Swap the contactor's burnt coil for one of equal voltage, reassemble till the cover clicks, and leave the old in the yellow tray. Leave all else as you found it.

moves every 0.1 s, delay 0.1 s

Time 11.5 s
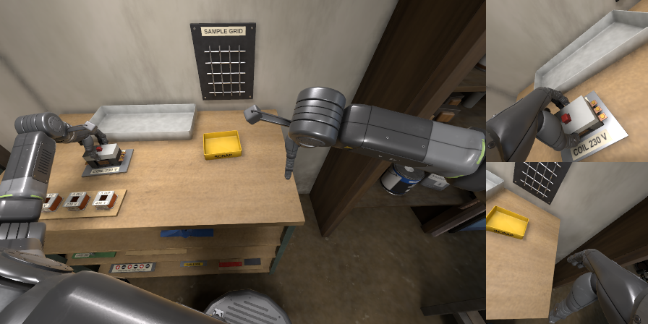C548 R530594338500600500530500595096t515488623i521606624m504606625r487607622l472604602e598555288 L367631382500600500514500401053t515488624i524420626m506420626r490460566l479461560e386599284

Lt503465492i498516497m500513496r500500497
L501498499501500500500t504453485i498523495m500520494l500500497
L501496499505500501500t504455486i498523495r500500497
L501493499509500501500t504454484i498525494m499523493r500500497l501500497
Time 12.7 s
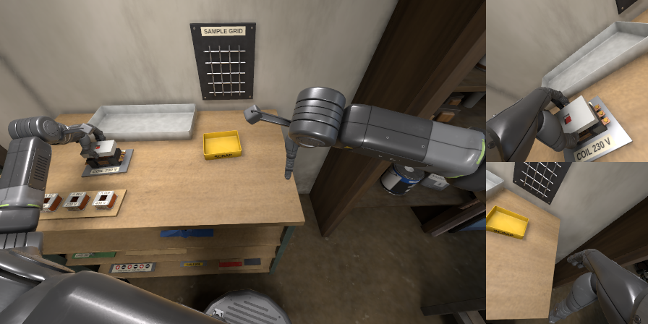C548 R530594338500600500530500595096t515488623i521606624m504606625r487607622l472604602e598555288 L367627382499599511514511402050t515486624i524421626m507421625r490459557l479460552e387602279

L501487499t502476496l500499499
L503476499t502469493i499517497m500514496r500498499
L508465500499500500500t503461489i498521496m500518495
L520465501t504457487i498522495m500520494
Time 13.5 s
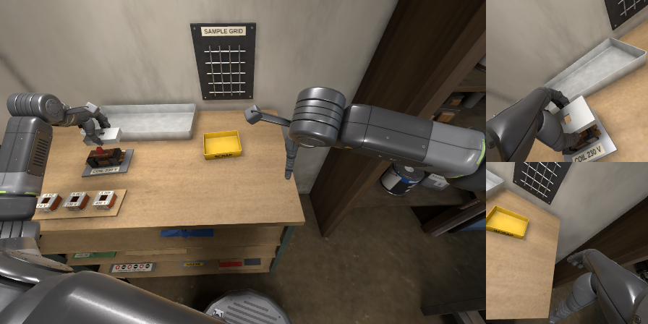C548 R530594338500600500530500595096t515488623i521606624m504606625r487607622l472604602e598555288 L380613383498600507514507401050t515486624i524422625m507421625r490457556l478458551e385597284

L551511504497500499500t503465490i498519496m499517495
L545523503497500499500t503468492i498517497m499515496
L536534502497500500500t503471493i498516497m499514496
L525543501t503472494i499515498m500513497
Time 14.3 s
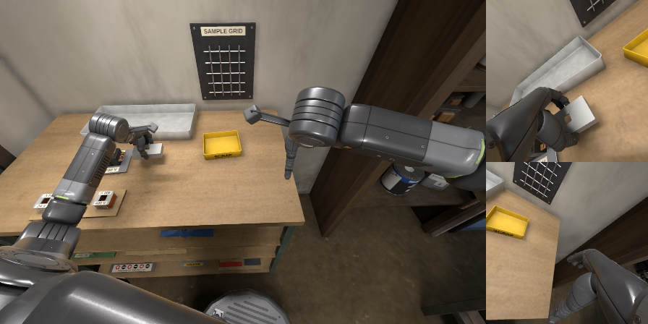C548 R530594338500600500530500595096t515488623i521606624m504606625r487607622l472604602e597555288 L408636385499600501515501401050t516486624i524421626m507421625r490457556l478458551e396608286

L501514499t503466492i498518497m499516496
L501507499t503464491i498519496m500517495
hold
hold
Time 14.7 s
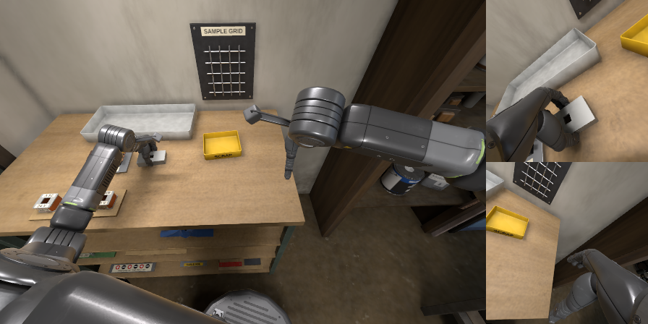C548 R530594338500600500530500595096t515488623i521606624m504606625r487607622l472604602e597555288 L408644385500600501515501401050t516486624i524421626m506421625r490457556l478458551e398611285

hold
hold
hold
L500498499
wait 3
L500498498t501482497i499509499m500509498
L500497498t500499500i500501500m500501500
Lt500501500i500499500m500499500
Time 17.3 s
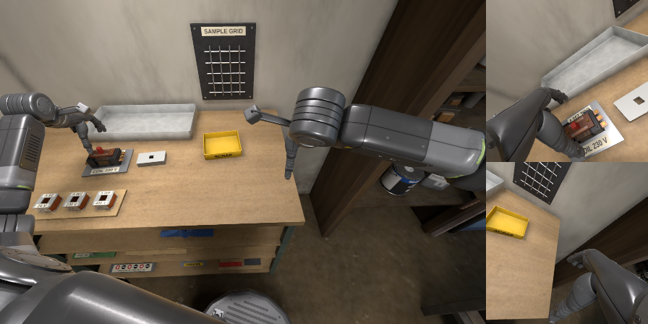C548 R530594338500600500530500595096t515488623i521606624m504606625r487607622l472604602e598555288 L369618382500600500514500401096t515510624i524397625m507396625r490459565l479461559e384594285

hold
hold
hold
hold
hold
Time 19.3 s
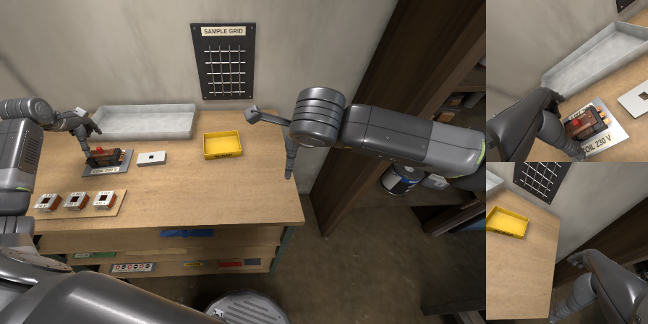C548 R530594338500600500530500595096t515488623i521606624m504606625r487607622l472604602e598555288 L367620382500600500515500401071t515512623i515396624m506456576r490460566l478461560e384594285

L501511499t500485501i500512500
L501513499i500507499
L501512499i500508499
L501510499i500511500
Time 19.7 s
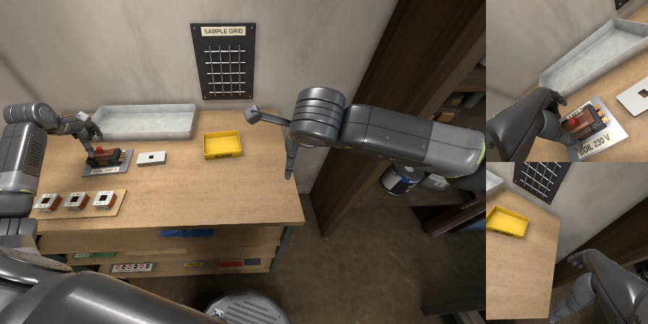C548 R530594338500600500530500595096t515488623i521606624m504606625r487607622l472604602e598555288 L367624382500600500514500401050t515498625i515410625m506457575r490460566l478461560e384596284

L501508499t500498498i500513500
L501505499t500492499i500513500
L501502499t500488500i500512500
Lt500488500i500512500
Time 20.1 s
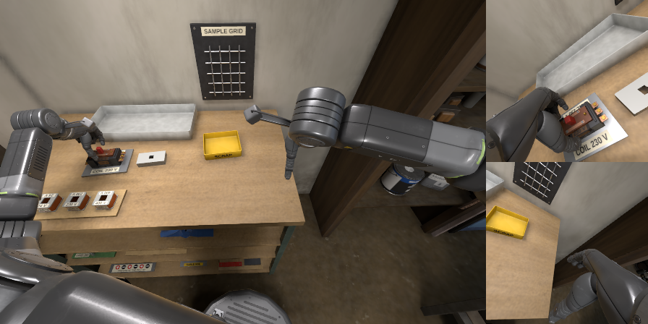C548 R530594338500600500530500595096t515488623i521606624m504606625r487607622l472604602e598555288 L367628382500600500514500401038t515493624i515423625m506457575r490460566l478461560e385597284

Lt500489500i500512500
Lt500490500i501512500
Lt500490500i500505500
Lt500490500i500505500
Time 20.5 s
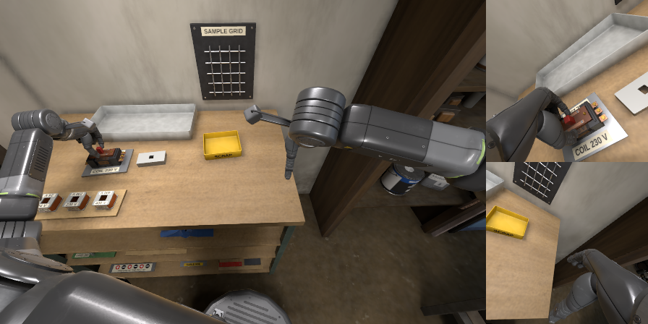C548 R530594338500600500530500595096t515488623i521606624m504606625r487607622l472604602e598555288 L367629382500600500514500401017t515479624i516438626m506457575r490460566l478461560e385598284

Lt500490500
Lt500497500
Lt500498499i501507498m500500499r500500499l500500499
Lt501495498i502511496m500500497r500500497l501500497
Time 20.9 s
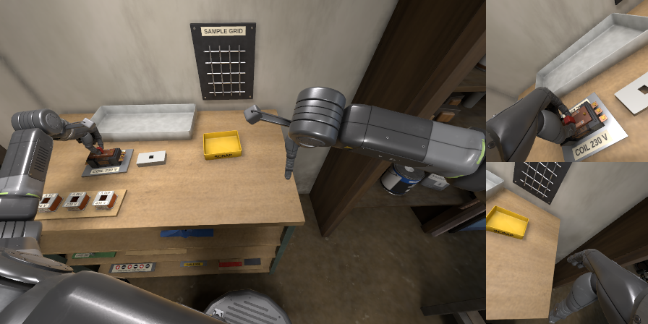C548 R530594338500600500530500595096t515488623i521606624m504606625r487607622l472604602e598555288 L367629382500600500514500401005t515469624i516441626m506457575r490460566l478461560e385598284

Lt501491497i502513495
Lm500500497r500500497l501499497
L501495499t501490497i502512496m500500497r500500497l501499497
L501490498m500500497
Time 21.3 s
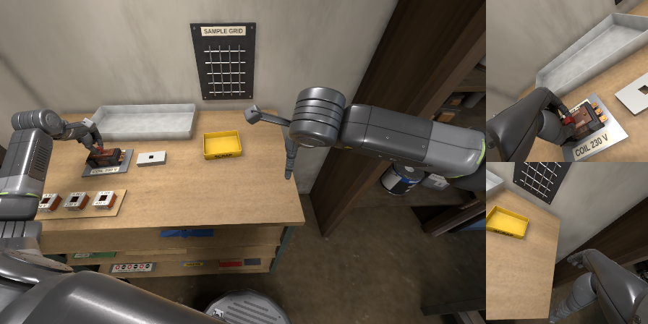C548 R530594338500600500530500595096t515488623i521606624m504606625r487607622l472604602e598555288 L367629382500600500514500401003t516469624i516444625m506457572r490460563l479461557e385598284

L503482497m500500497r500500497l500500498
L507476495m500500497r500499497l500500498
L518475491
L534481484t501489497m500500497r500499497l500499498
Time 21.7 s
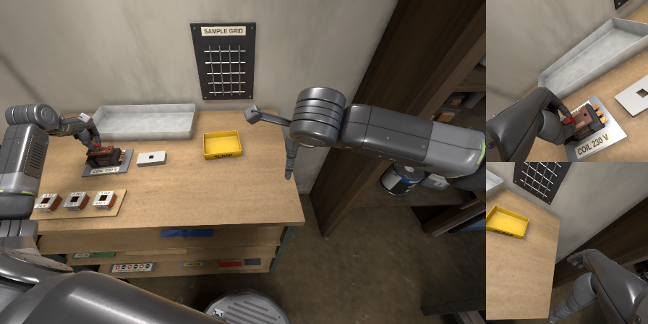C548 R530594338500600500530500595096t515488623i521606624m504606625r487607622l472604602e598555288 L368623381500600500514500401003t515469624i516445625m506456568r490460560l479460554e384596284

L547489478
L552494475m500500497r500499498
L552497474
L552500475m500499498r500499499l500499499
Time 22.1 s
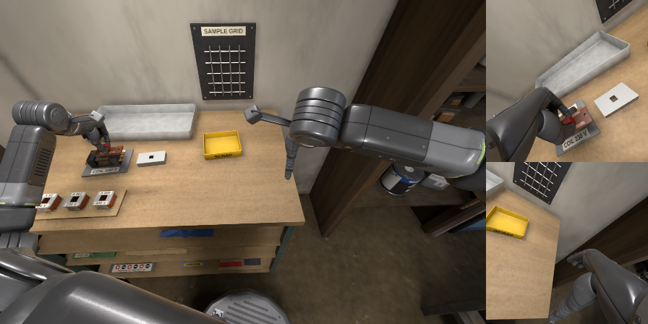C548 R530594338500600500530500595096t515488623i521606624m504606625r487607622l472604602e598555288 L385618374500600500514500401004t515469624i516445625m506456565r490459557l478459552e385601278

L551507476
L549515477
L542526480m500500499r499499500
L534537484
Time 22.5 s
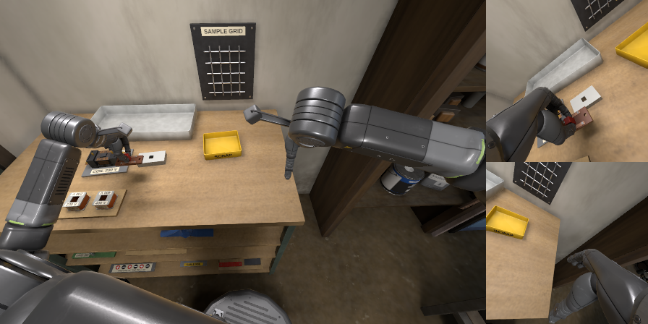C548 R530594338500600500530500595096t515488623i521606624m504606625r487607622l472604602e597555289 L405621364499600500514500401004t515469624i516445625m506455564r490458556l478458551e389608272

L523541489
L512537493
L504527497
L501517499
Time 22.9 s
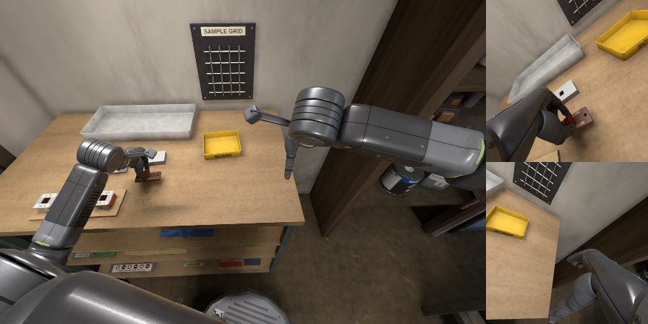C548 R530594338500600500530500595096t515488623i521606624m504606625r487607622l472604602e597555289 L415636359500600500514500401004t515469624i516445625m506455563r490457556l478458551e394615265

L501509499
L501503499
hold
hold
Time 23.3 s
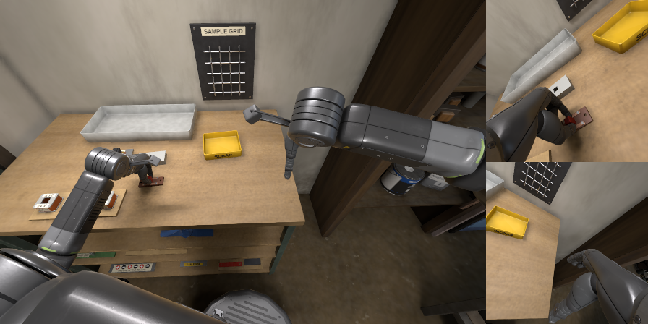C548 R530594338500600500530500595096t515488623i521606624m504606625r487607622l472604602e597555289 L415642359500600500514500401004t515469624i516445625m506455563r490457556l478458551e396617263

Lt501494498i501506498
L501497500t501500500i500501500
Lt500501500i500499500
L501496500t500501500i500498500
L500491499t500502500i500498500
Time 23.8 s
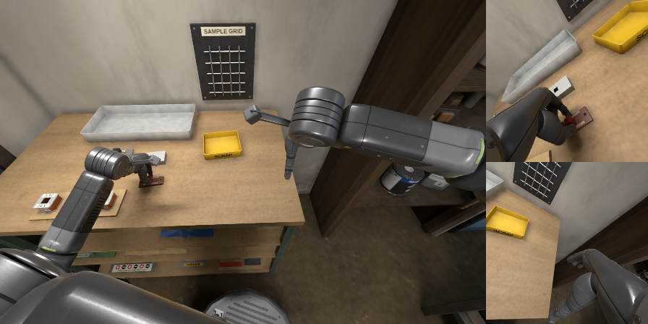C548 R530594338500600500530500595096t515488623i521606624m504606625r487607622l472604602e597555289 L415641359500600500514500401006t516470624i516444625m506455563r490457556l478458551e396617263

L500483499t500503500i500497500
L497472501t500508500i499488500m500501504r500501502l501502502
L492464504t500513500i499483500r500502506l501503503
L479464510t499517500i499479500m500501508l501502505
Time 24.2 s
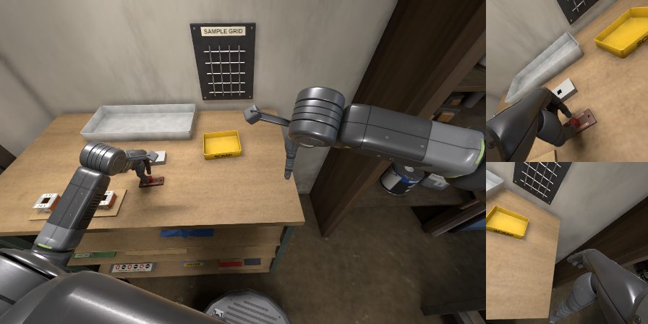C548 R530594338500600500530500595096t515488623i521606624m504606625r487607622l472604602e597555289 L415635359500600500514500401012t516474624i516439625m506455563r490458557l478459551e394615266

L468471515t499519500i499480500m500500505
L459480519t500519500i500481500m500500506r500500502l500500503
L456488520t500519500i500482500m500500504r500500502
L455494520t500517499i500484499l500500502
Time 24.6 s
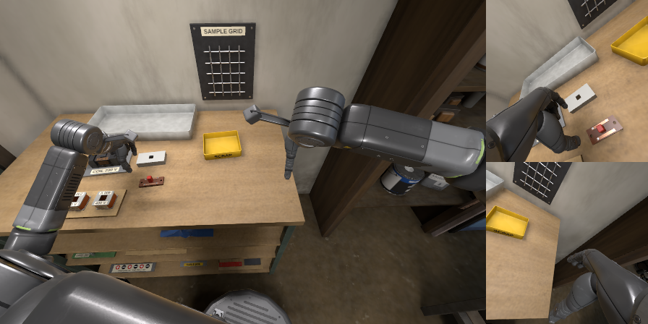C548 R530594338500600500530500595096t515488623i521606624m504606625r487607622l472604602e597555289 L405624364500600500514500401041t515493624i515417626m506456570r490459562l479461556e389608272

L455497520t500509499i500490499r500500502
L454499521501500500500t500502499r500500502l501500502
L456501521t500498501
L458504519r500500501
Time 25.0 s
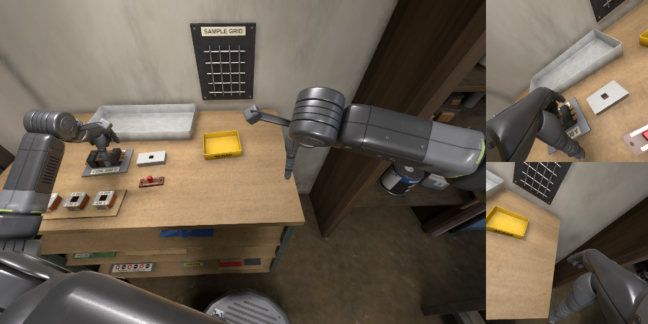C548 R530594338500600500530500595096t515488623i521606624m504606625r487607622l472604602e597555289 L384622374501600500514500401069t515510624i515397625m506457574r490459565l478461558e386602277

L463507516
L474509511
L486509506
L495505502
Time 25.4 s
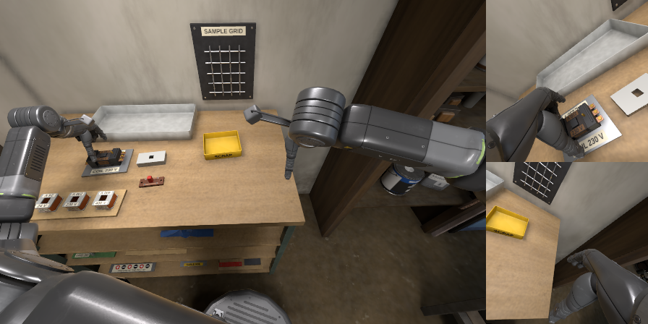C548 R530594338500600500530500595096t515488623i521606624m504606625r487607622l472604602e598555288 L369626381501600500513500401067t515509624i515397625m506457574r490459566l479461559e385597283

L499502500
hold
hold
hold
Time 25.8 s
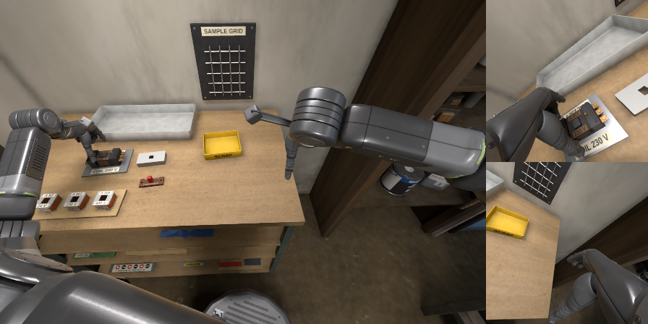C548 R530594338500600500530500595096t515488623i521606624m504606625r487607622l472604602e598555288 L367627382500600500514500401067t515509624i515397625m506457574r490459566l479461559e385597284

L501507499t500493501i500505501
L502517499t500488501i500511501
L502523498t500488500i500512500
L501522499t500491499i500510499
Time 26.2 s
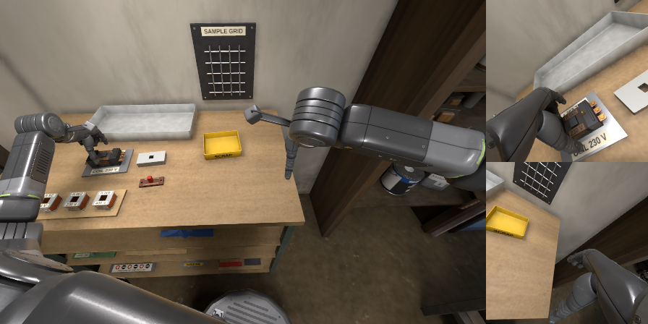C548 R530594338500600500530500595096t515488623i521606624m504606625r487607622l472604602e598555288 L367632382500600500514500401054t515500625i515406626m506457574r490459566l479461559e386598283

L501517499t500491499i500510499
L500509499t500489500i500512500
Lt500488500i500513500
L501500499t500489500i500511500
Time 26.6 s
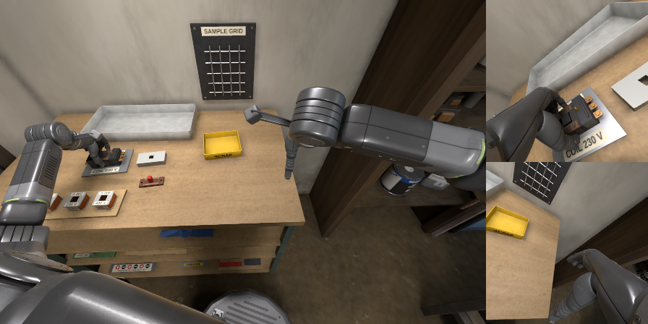C548 R530594338500600500530500595096t515488623i521606624m504606625r487607622l472604602e598555288 L367639382500600500514500401035t515488624i515420625m506457574r490459566l479461559e387601283

Lt500502500i500501500
Lt501496500i501506500m500500499
Lt502489498i502512498m500500497r500500497l500500498
L501497499t501483498i502517497l501500497
L501490499m500500497r500500497
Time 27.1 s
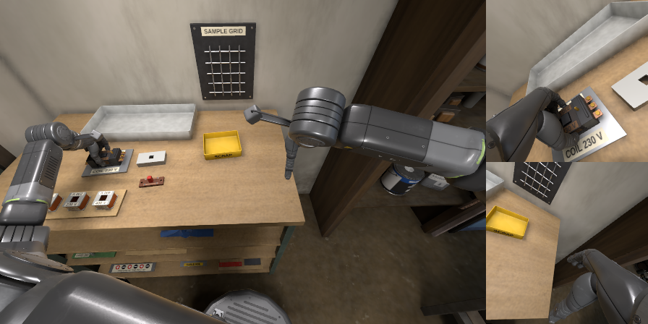C548 R530594338500600500530500595096t515488623i521606624m504606625r487607622l472604602e598555288 L367639382500600500514500401031t515486624i515424625m506456572r490459564l479461558e387601283

L501481499t501481497i502518497m500500497r500500497l501499497
L501471499m500500497
L503465499m500500497r500500497l500500498
L515463502m500500497r500499497l500500498
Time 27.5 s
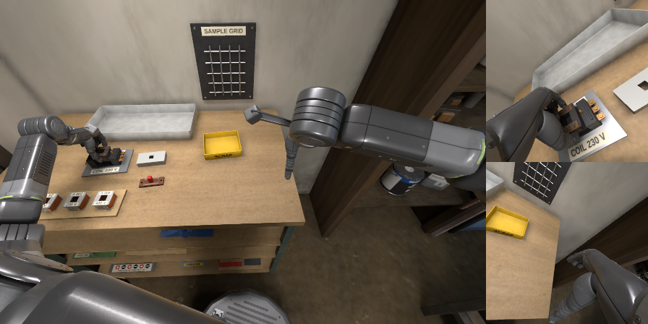C548 R530594338500600500530500595096t515488623i521606624m504606625r487607622l472604602e598555288 L367631382500600500514500401030t515486624i516424626m506456568r490459561l479460555e386599283

L529467505
L543477508m500500497r500499497l500499498
L552487509
L557494510
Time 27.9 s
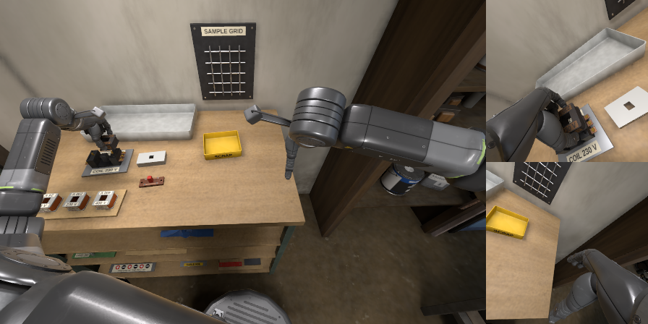C548 R530594338500600500530500595096t515488623i521606624m504606625r487607622l472604602e598555288 L380621384500600500514500401030t515485624i516424626m506456565r490458558l479460552e386597286

L557494510500500500500m500499498r500499499l500499499
L556496510
L556497510
L556497510
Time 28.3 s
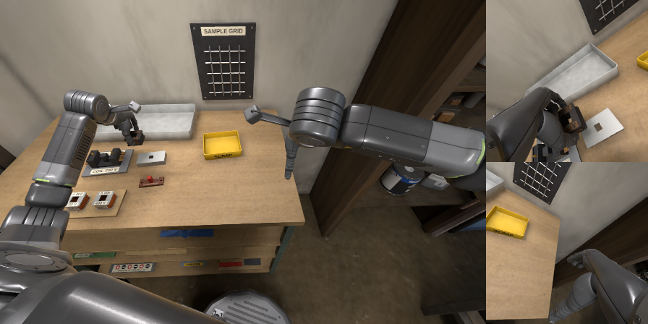C548 R530594338500600500530500595096t515488623i521606624m504606625r487607622l472604602e597555288 L403619389500600500514500401031t515485624i516424626m506455563r490458557l478459551e392600292

L556497510
L556498509
L557498509500499499500
L556498510
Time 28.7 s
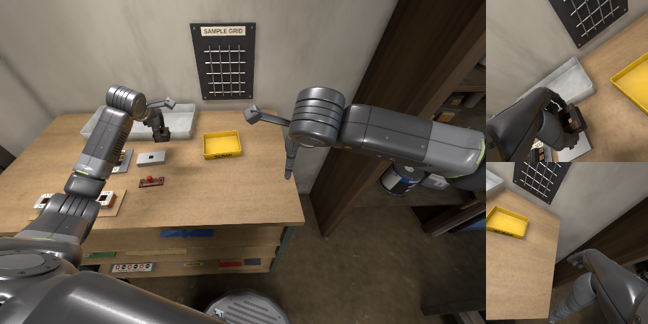C548 R530594338500600500530500595096t515488623i521606624m504606625r487607622l472604602e597555288 L427619393500600500514500401031t515485624i516424626m506455563r490458556l478459551e403603301

L556500510
L555502509
L555503509
L555505510
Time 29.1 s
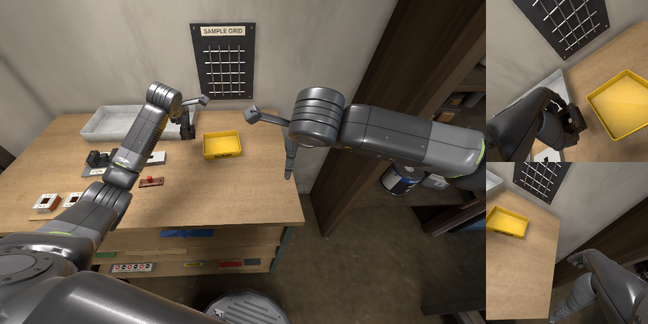C548 R530594338500600500530500595096t515488623i521606624m504606625r487607622l472604602e597555288 L449620398501600500515500401031t515485624i516424626m506455563r490458556l478459551e417605309

L554509509
L550515508
L544520507501500500500t503482497
L529520504
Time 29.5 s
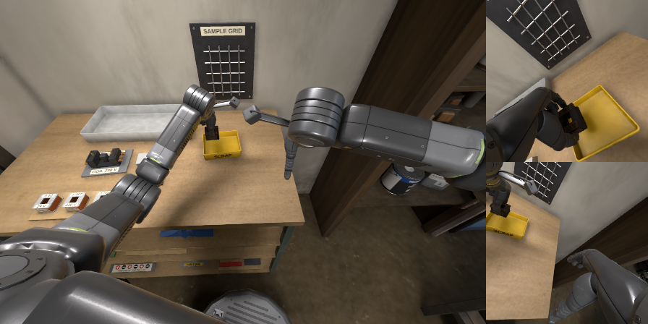C548 R529594338500600500530500595096t515488623i521606624m504606625r487607622l472604602e597555288 L471626402501600500515499401031t515485624i516424626m506455563r490458556l478459551e433605315

L514517501
L504510500
hold
hold
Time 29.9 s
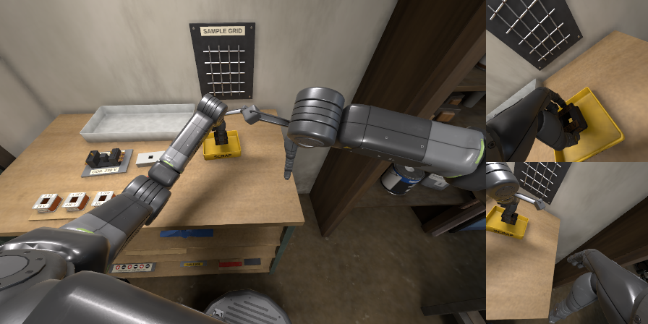C548 R529594338500600500530500595096t515488623i521606624m504606625r487607622l472604602e597555288 L476633403500600500515500401031t517485624i516424626m506455563r490458556l478459551e438607314

L501498498
Lt500482497
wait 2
L500504499
L500511499
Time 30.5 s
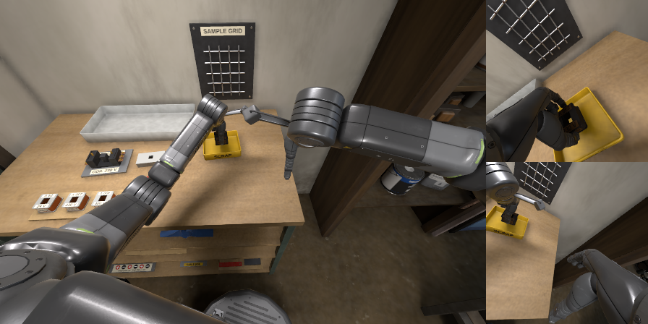C548 R529594338500600500530500595096t515488623i521606624m504606625r487607622l472604602e596555288 L476633403501600500515500401031t516485624i516424626m506455563r490458556l478459551e438607314

L500517498
L501519499
L501515499
L500509499
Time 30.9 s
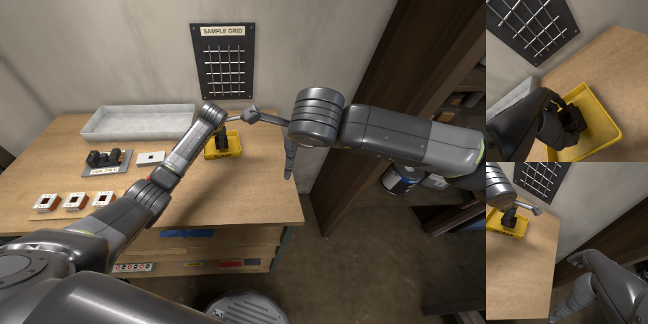C548 R529594338500600500530500595096t515488623i521606624m504606625r487607622l472604602e597555288 L476640403501600500515500401031t516485624i516424626m506455563r490458556l478459551e439609313

L500503499
hold
hold
Lt500491499i500510499
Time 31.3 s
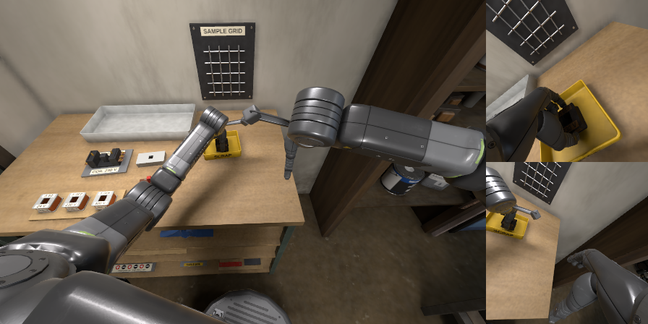C548 R529594338500600500530500595096t515488623i521606624m504606625r487607622l472604602e597555288 L476642403501600500515500401031t516485624i516424626m506455563r490458556l478459551e439609312

L500498499t500499500i500501500
L500497499t500501500i500499500
L500495499t500502500i501498500
L500488499t500502500i500498500
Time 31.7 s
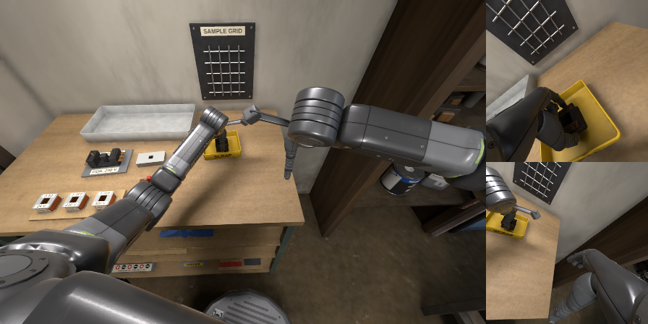C548 R529594338500600500530500595096t515488623i521606624m504606625r487607622l472604602e597555288 L476642403501600500515500401033t516487624i515422626m506455563r490458556l478459551e439609312

L500480498t500502500i500498500
L497468497t500507500i500492500m500501504r500501502l500501501
L491461493t500512500i500487500m500502507r500502506l501502505
L476468484t500516500i500483500m500502508
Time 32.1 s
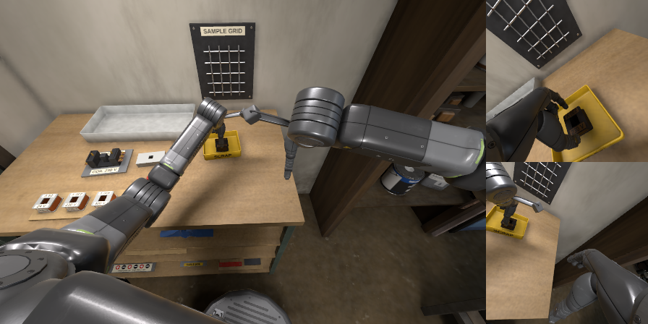C548 R529594338500600500530500595096t515488623i521606624m504606625r487607622l472604602e596555288 L475633402501600501515501401041t516492625i516416626m506456565r490458557l478459552e438608313

L462481475499501500500t499512500i499487500m500500506r500501503
L453491470m500499505r500500502l500500502
L451494470500501500500r500500502l500500502e454506476
L451497470500502501500
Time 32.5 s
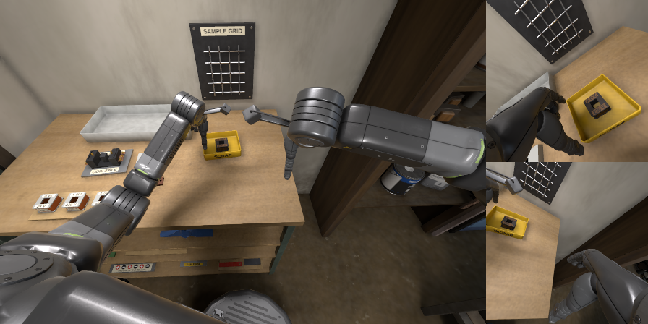C548 R529594338500600500530500595096t515488623i521606624m504606625r487607622l472604602e597555288 L460625393501600500514500401062t515506625i515400626m506457573r490460563l479461557e426609309

L452497470r500500502l500500502
L452497469499501500500r500500502
L452497469499501500500l500500502
L452498470
